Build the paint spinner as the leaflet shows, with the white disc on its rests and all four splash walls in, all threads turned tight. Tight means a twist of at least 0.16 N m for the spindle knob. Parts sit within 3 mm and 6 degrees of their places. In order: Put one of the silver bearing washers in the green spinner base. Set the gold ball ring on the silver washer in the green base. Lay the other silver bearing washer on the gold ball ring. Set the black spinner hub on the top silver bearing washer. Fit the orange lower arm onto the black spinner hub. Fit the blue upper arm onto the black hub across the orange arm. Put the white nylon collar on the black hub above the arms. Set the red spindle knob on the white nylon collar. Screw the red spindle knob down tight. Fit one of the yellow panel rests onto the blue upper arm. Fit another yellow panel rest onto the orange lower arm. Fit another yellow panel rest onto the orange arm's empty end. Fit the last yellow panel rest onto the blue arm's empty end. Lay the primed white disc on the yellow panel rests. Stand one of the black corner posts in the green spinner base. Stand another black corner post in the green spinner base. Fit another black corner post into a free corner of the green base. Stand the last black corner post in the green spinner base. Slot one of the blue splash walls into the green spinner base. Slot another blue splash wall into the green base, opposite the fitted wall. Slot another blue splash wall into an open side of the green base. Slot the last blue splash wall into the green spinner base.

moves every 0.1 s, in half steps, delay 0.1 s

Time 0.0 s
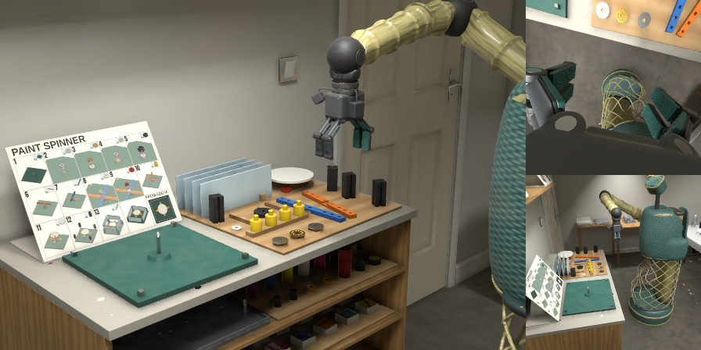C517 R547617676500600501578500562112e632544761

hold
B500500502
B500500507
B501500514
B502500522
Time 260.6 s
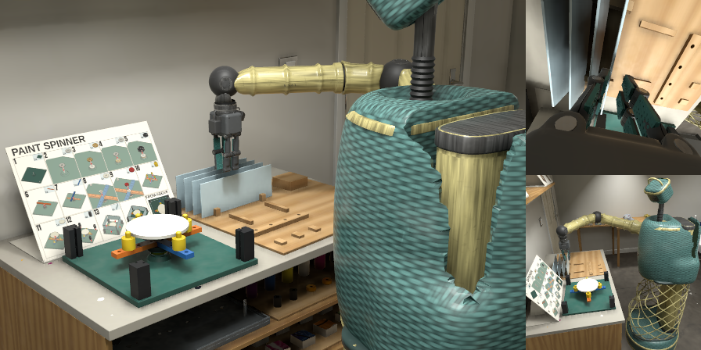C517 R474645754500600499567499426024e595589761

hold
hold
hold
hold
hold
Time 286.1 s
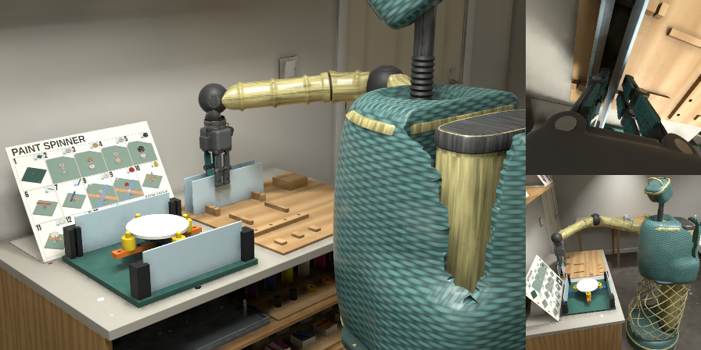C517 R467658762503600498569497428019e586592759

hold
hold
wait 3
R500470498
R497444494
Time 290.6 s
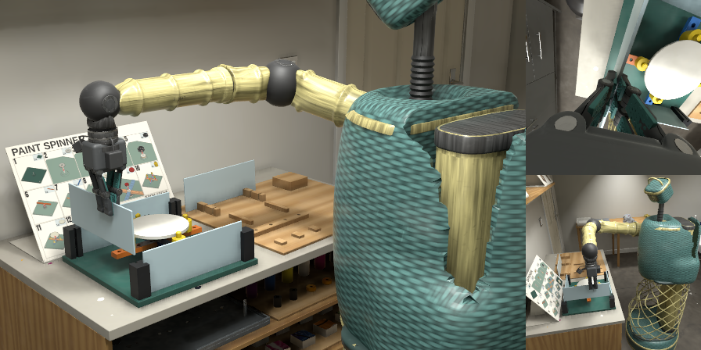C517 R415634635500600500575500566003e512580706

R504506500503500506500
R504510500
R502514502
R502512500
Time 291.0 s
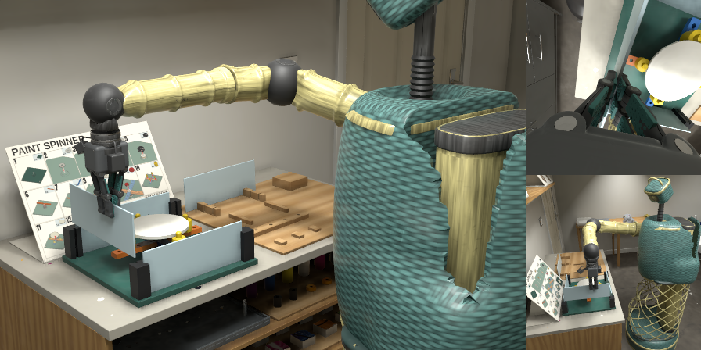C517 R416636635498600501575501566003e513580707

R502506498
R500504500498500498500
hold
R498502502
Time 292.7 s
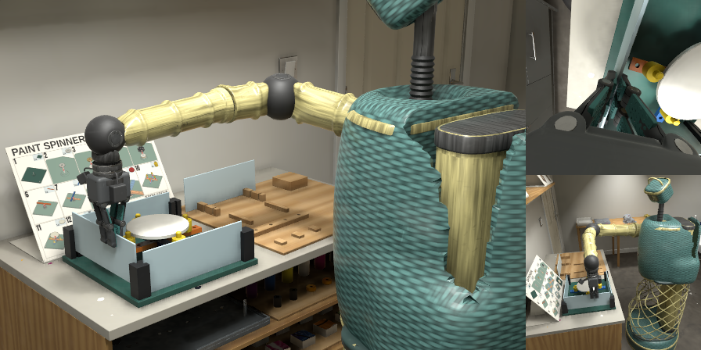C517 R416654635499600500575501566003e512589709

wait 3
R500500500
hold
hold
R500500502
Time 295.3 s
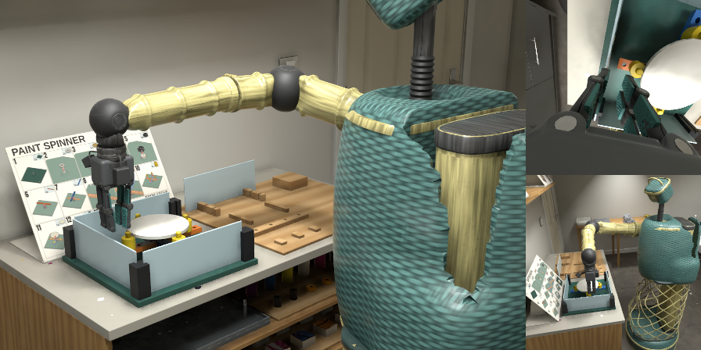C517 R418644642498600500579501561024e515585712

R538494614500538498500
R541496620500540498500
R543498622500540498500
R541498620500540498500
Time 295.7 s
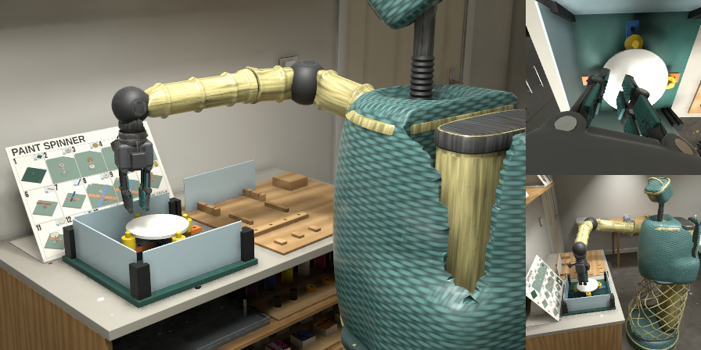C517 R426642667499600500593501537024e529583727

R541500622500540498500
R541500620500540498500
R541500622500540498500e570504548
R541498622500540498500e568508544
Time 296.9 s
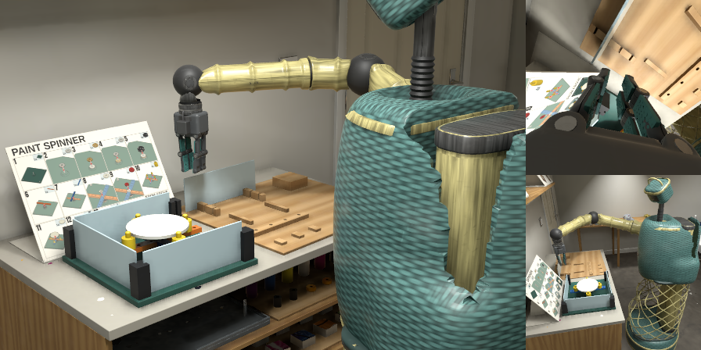C517 R453642746502600498586498450024e571583753

R535510601502534500500e532514514
R528514581502528500500
R519518554502520498500
R510520529500512498500
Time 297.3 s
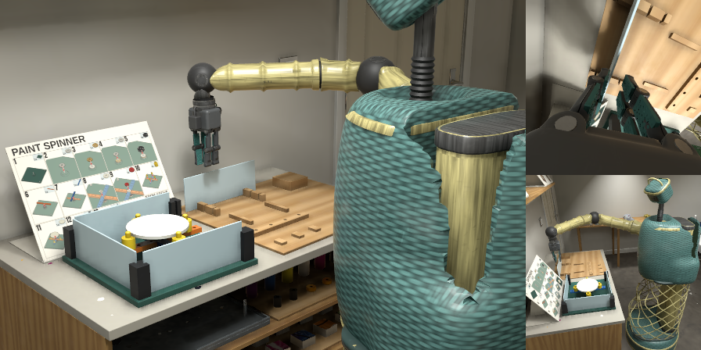C517 R460644766502600498572497431024e579586756

R501514510500506500500
R500504502
hold
hold
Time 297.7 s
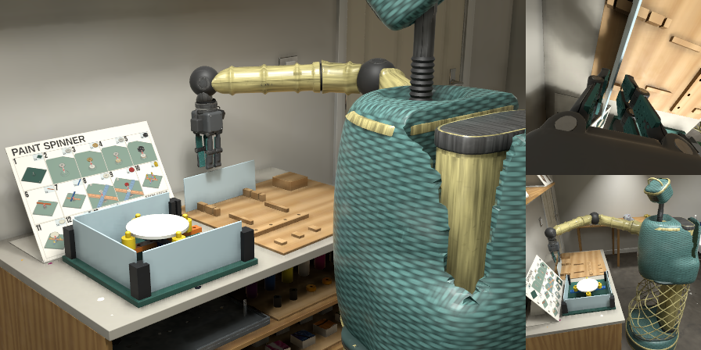C517 R461647769502600498569497428024e579587757

hold
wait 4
R500500498
R500498498
R500498498
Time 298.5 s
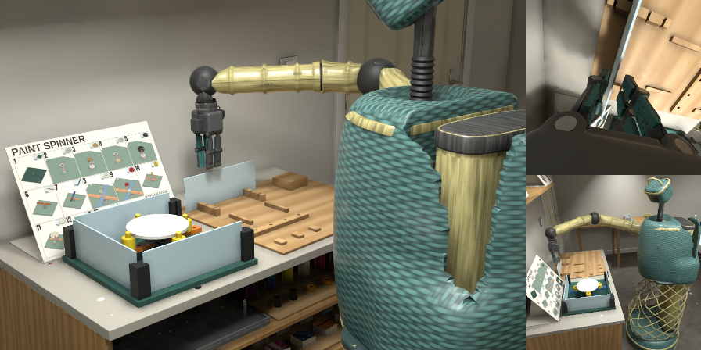C517 R461647769502600498569497428024e579587757

hold
hold
R500512498
R502524498
R502532498
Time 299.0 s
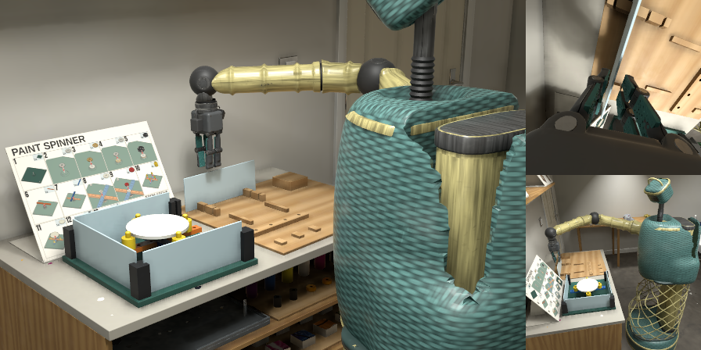C517 R461647768502600498569497428024e579587757

R500530500
R500530500
R500528500
R500524500
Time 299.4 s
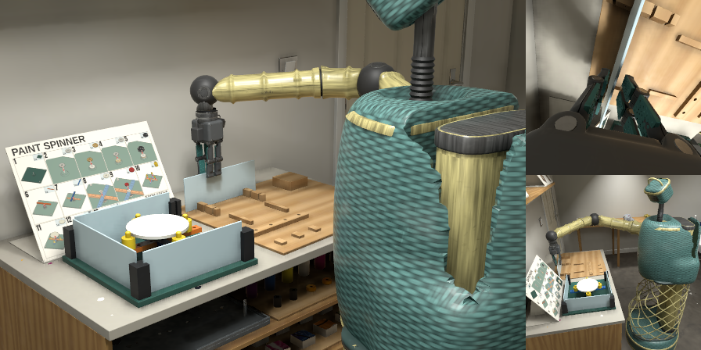C517 R461654768502600498569497428024e580590757

R500516500
hold
R500500498
R500500498500500500476
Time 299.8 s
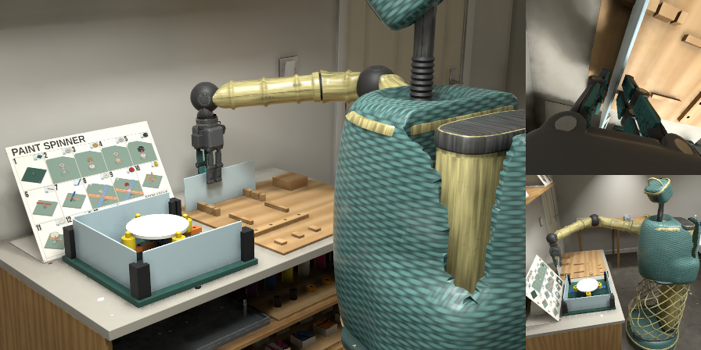C517 R461658768502600498569497428024e579592758

hold
hold
R500498500
hold
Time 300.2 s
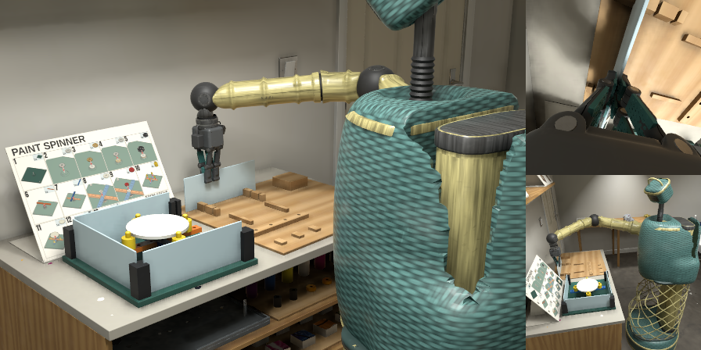C517 R461658768502600498569497428003e579592758

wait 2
R500470500
R501444496500502500500
R517434476502514500500
R537446453502528500500
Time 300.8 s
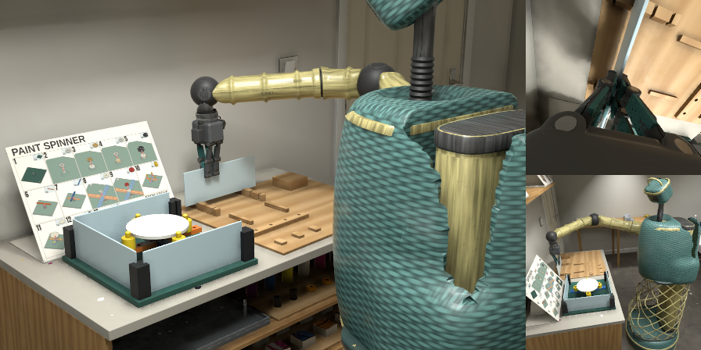C517 R461652768502600498569497428003e580589757

R556456431502546500500e560472511
R568466413500560498500e566474510
R570470401500566498500
R563472393500566498500
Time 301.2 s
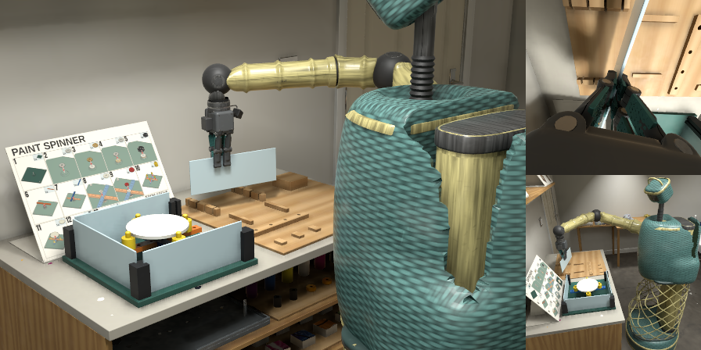C517 R472643755501600499543499410003e592582759

R542472386500568498500
R514472381500568498500
R480474384500568498500e455460481
R450474391500566498500e426464475
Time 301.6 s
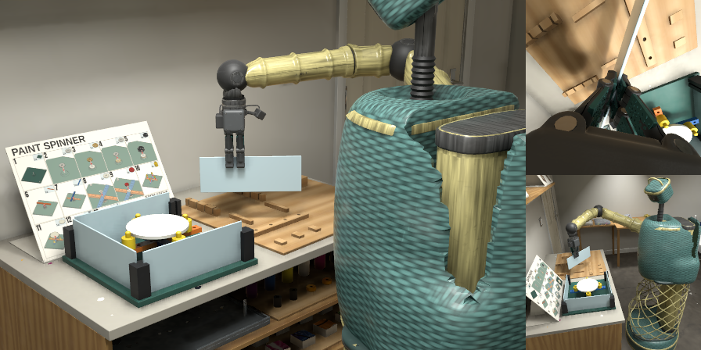C517 R481637731500600500494500400003e598573758

R429476398500566498500
R420482407500564500500
R428490420500556500500
R440498435500548502500
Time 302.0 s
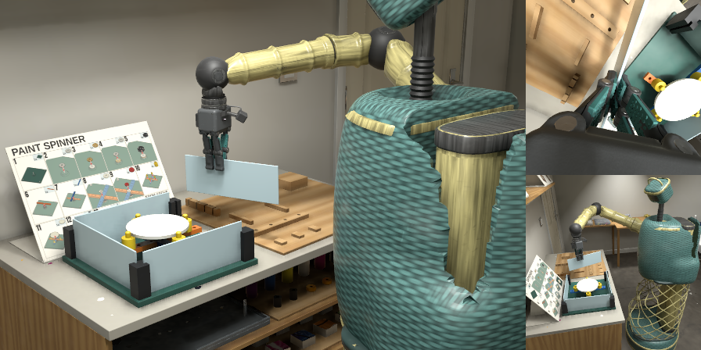C517 R468632709501600500447500415003e580564751

R459510459500534502500
R477516477500522500500
R491512491
R498504496500504502500
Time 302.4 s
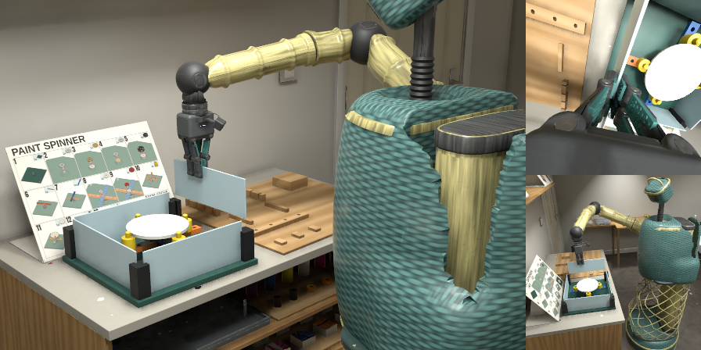C517 R458634699501600500426501433003e568561745

hold
R500498500500500500500
R500498500
hold
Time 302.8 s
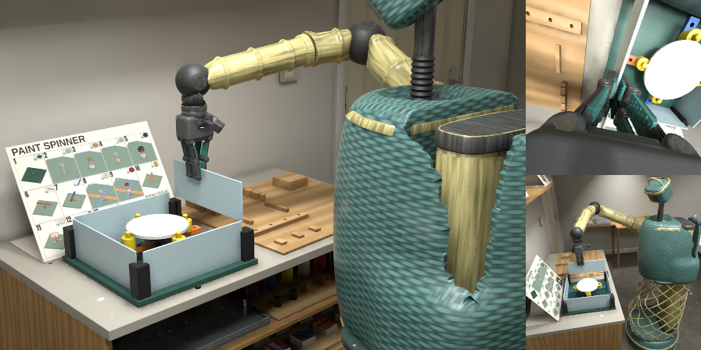C517 R458634699500600500425500434003e568561745

hold
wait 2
R500500502
hold
R500498498
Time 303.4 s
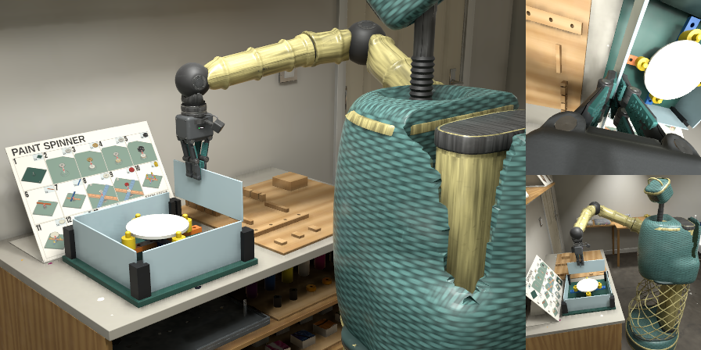C517 R458634699500600500425500434003e568561745

hold
hold
R494508503498496498500
R489514505498494498500e488520503
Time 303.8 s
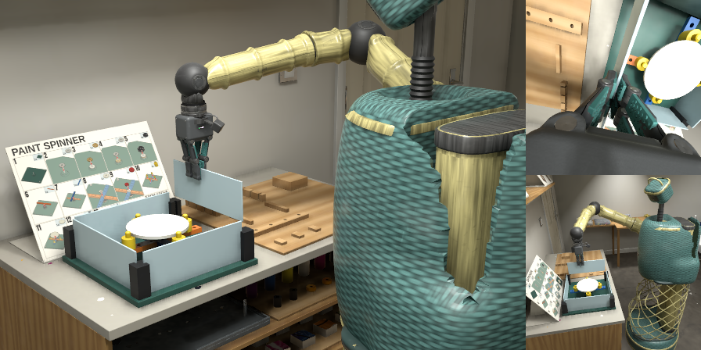C517 R458634699500600500425500434003e568560745

R490518503e490520503
R496516500
R500510498
R500504500
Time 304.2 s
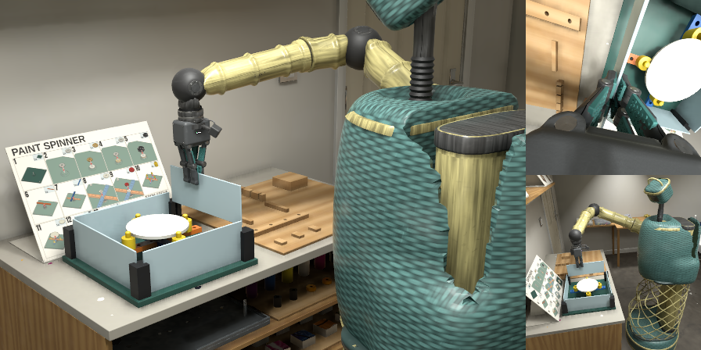C517 R456638700501600499427500432003e566564745

R500506500500500500500
R502508500502500500500
hold
hold
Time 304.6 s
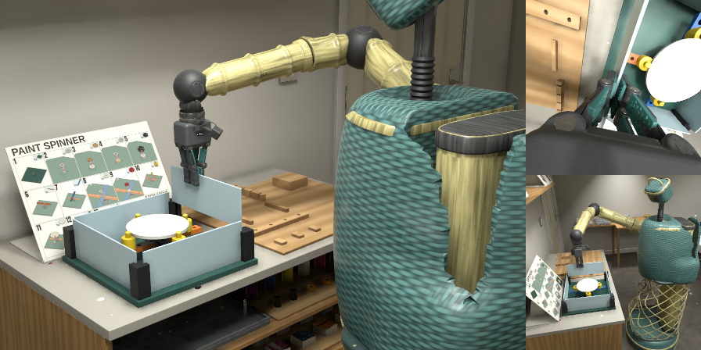C517 R456638699499600501427500432004e566564745

hold
R500502498498498500500
R500500496
hold
R502500500
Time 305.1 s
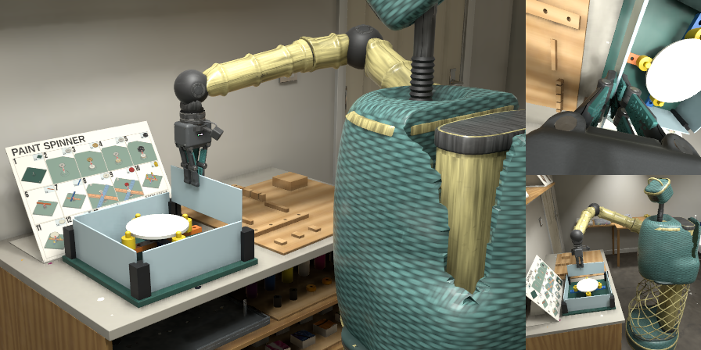C517 R456638699499600501427500431003e567563745

R502500502500502500500
R502500502
R500502500500500498500
R496502500
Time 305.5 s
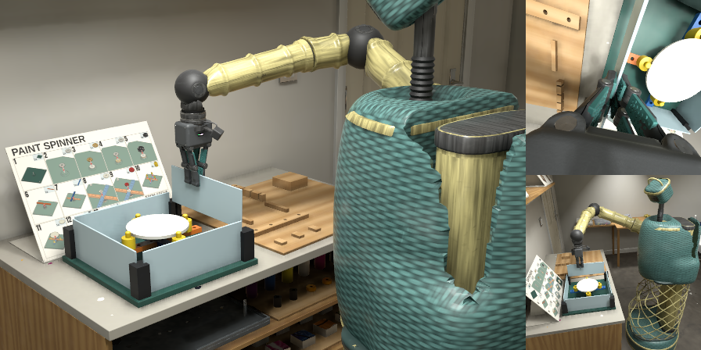C517 R457638699499600501427500432003e567563746

R496504500
R498504500498500498500
hold
hold
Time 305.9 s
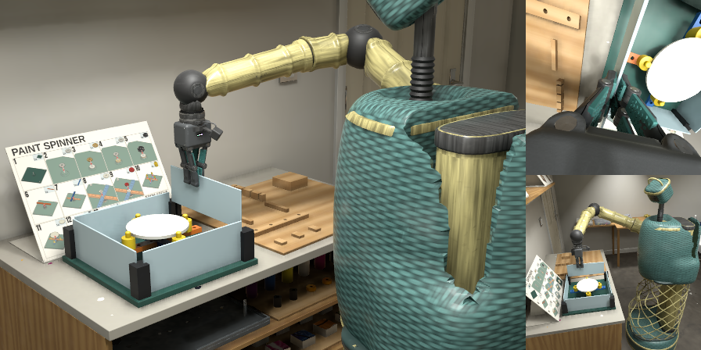C517 R456639699499600502427500432004e566563745

R500500498498498498500
R501498496
R502498498500500500500
R502500500
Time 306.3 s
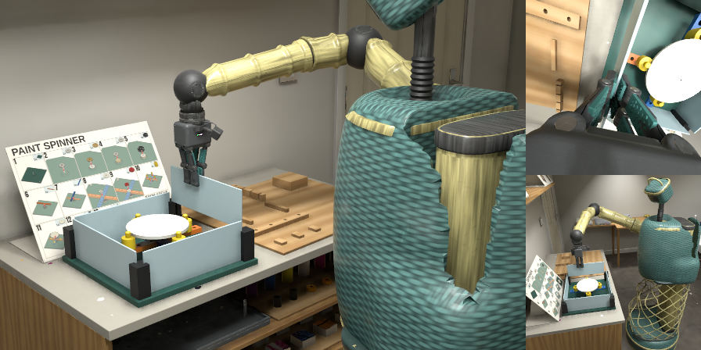C517 R456638699499600501427500431003e567563745

hold
R502500502500502500500
R500500502498500498500
R498502500
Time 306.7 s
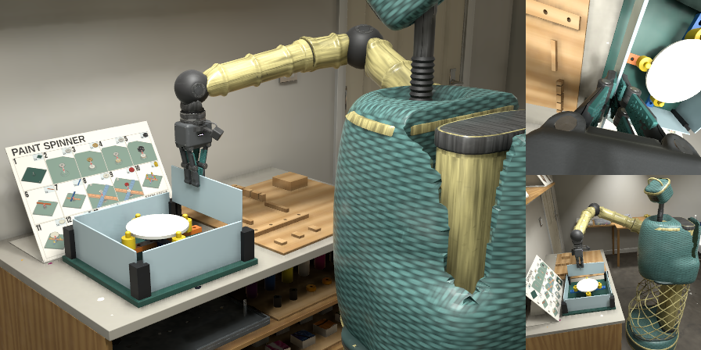C517 R457639699499600501427500432003e567563745

hold
hold
hold
hold
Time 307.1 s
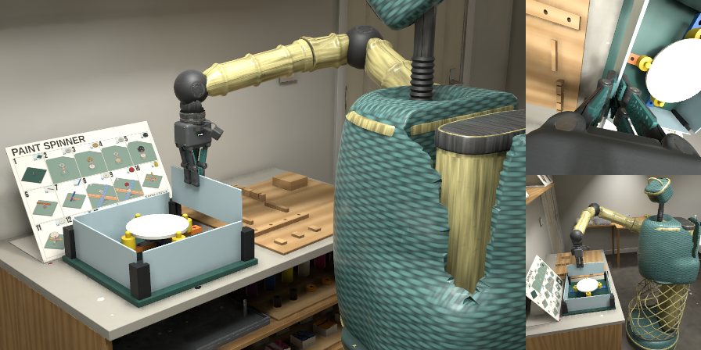C517 R456638699499600501427500432003e567563745

R498518500
R498536500
R500552500
R500560500
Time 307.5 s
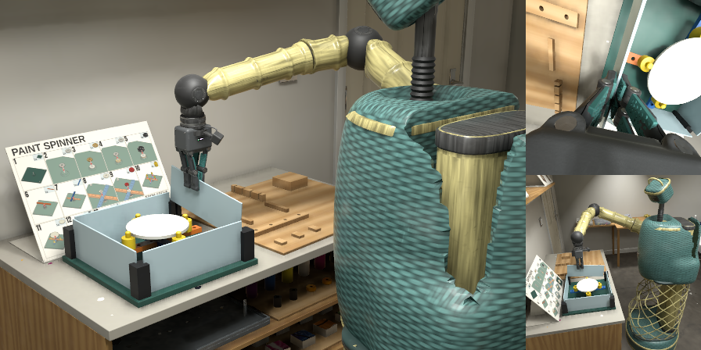C517 R456642699498600502427500432004e566564746

R500562500
R500570502
R500570502
R500558504
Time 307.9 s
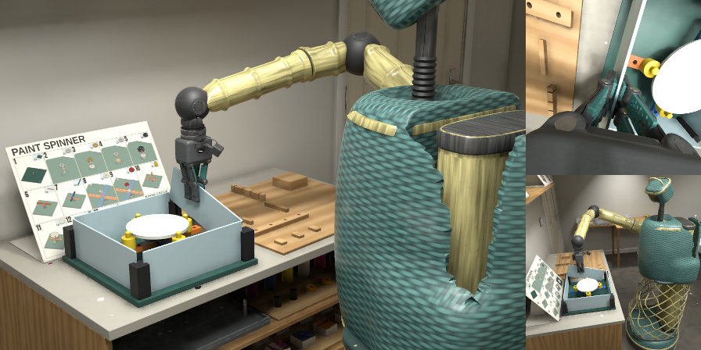C517 R456650699499600501427500432004e565568746

hold
R498538502
hold
hold
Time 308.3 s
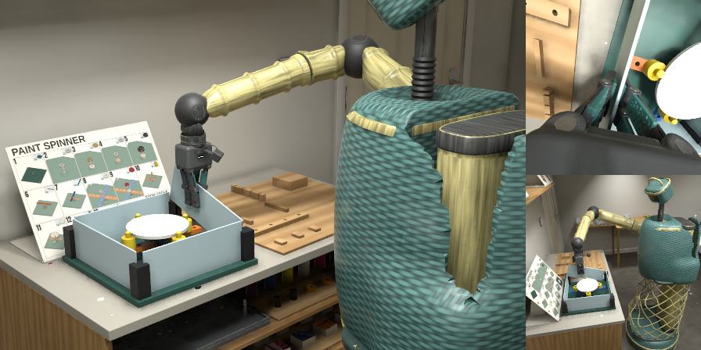C517 R456653699499600500427500432003e564570747

R500514502e499512504
R500502502
R502492498
R503484496
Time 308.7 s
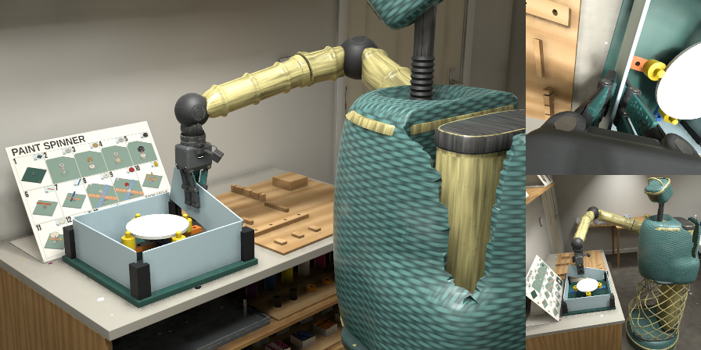C517 R456653699499600501427500432004e564571747

R505480493496502497500
R507484495493502493500
R506488499489502489500
R502488500486502488500
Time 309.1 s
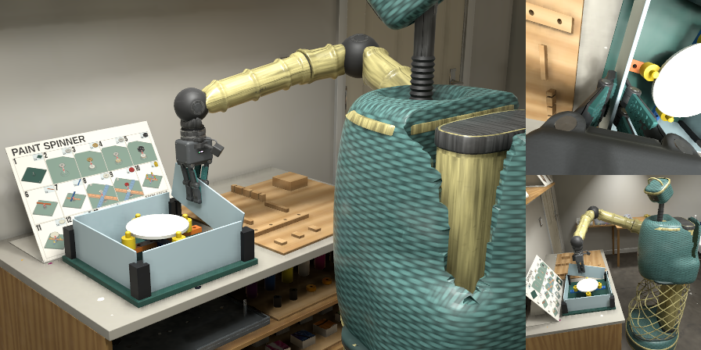C517 R458649698503600497426500432003e565570747

R500486502486502488500
R500486500486500488500
R498488502489500489500
R498490502491500491500
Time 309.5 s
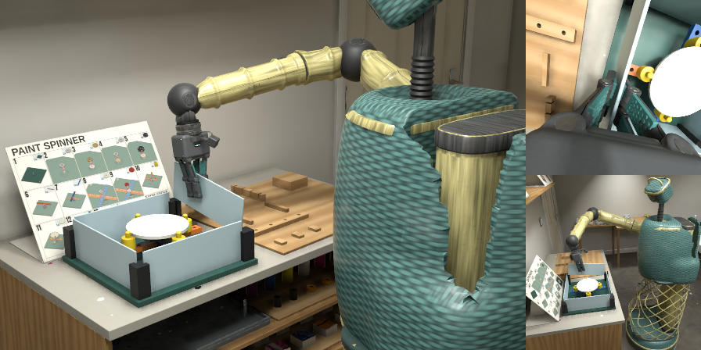C517 R458647699512598487426500433003e563572747

hold
R500498500498500496500
hold
hold
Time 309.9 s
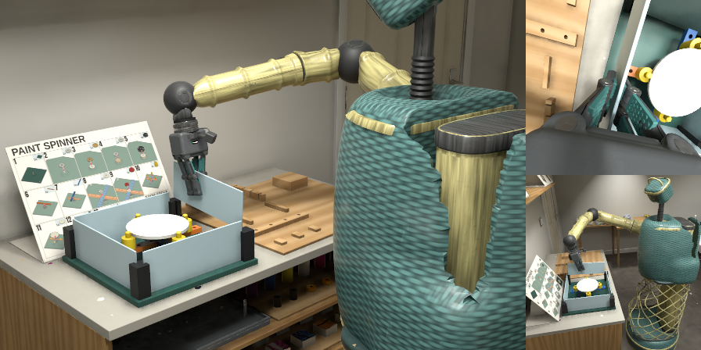C517 R458646699515597483426500433003e562573747

R500500498
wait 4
R500502498
R502504498500500498500
R502506498498500496500
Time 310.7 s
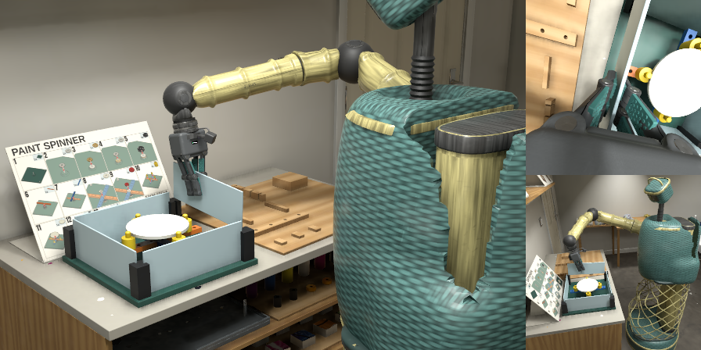C517 R458646699515597483426500433003e562573747

R500506500
R498506500498500496500
R498506502
R498504500498500498500
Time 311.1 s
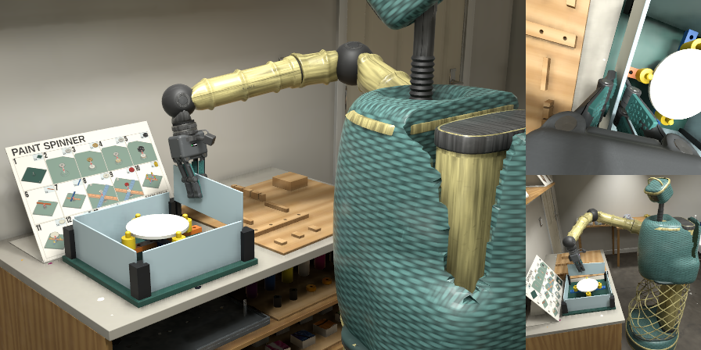C517 R458647699518597482426501433003e561575747

R500500500
hold
hold
hold
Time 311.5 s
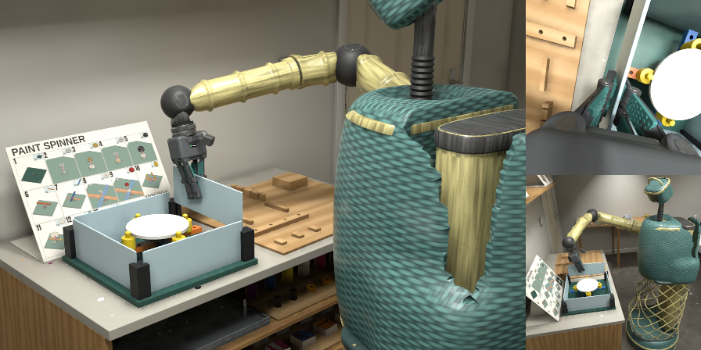C517 R458648699518596481426501433003e561575747

R498508500498500498500
R498516502
R498524502498500498500
R500528500
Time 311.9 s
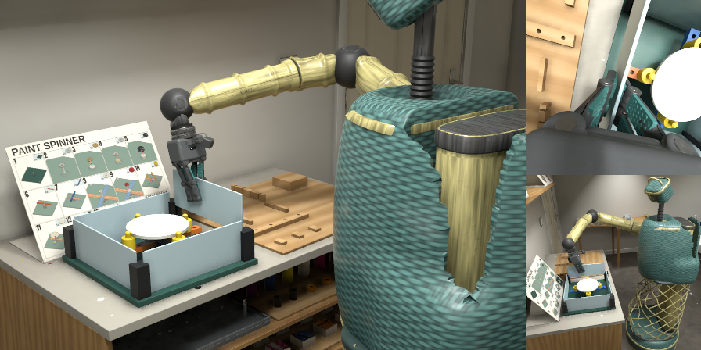C517 R457650699519596480426501433003e560577747

R500538498
R500542498
R500542500e497528504
R500540500
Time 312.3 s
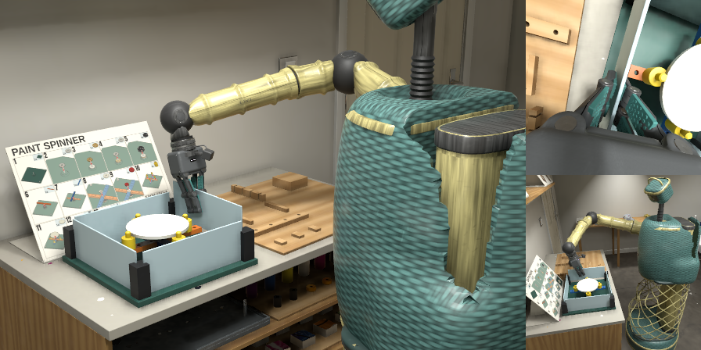C517 R457658699519596479426501433003e559581747

R502532500
R500520500
R500508498
hold
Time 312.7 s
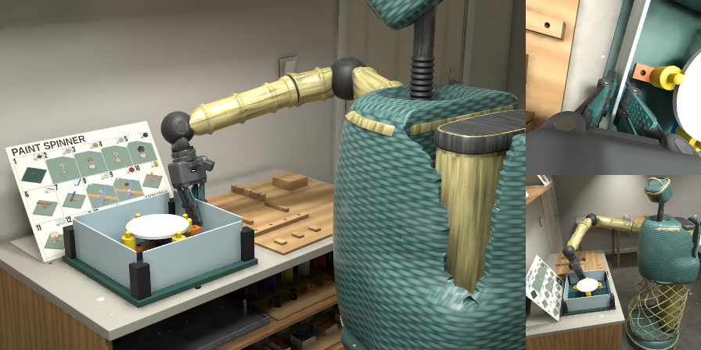C517 R457665699519596479426501433003e558585748

hold
R500498500500500500510
R500500500500500500508
hold
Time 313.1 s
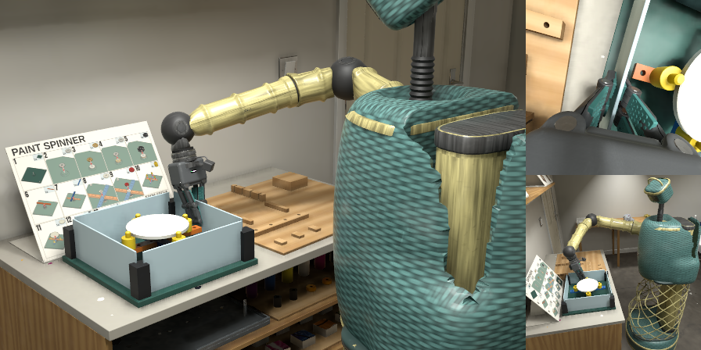C517 R457665699519596480426501433011e558585748

hold
hold
hold
hold
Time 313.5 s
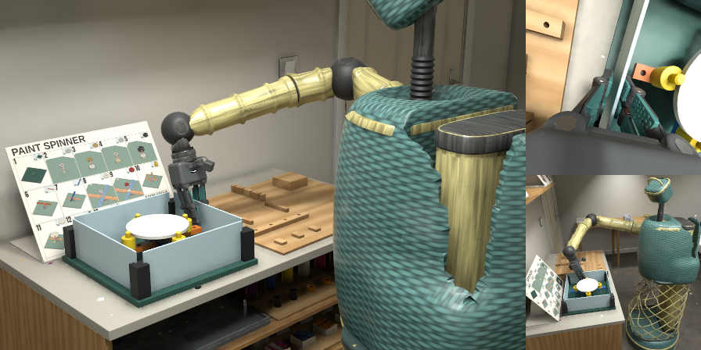C517 R457665699519596479426501433014e558585748

R500488500
R500474500
R500454498
R500438498
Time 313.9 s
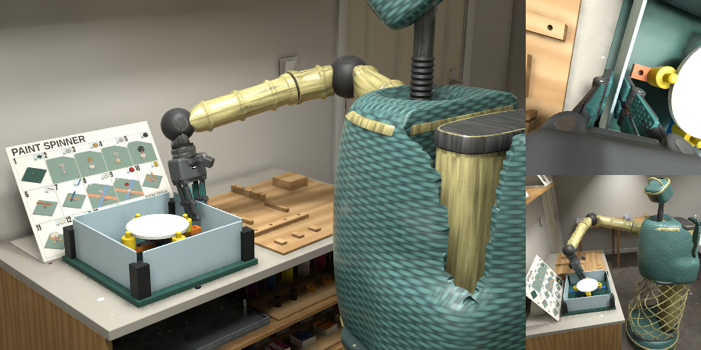C517 R457661699519596479426501433014e559584748

R500422500
R502408500502500500540
R511398491507500505540e526442495
R525394477514500512540e538432495
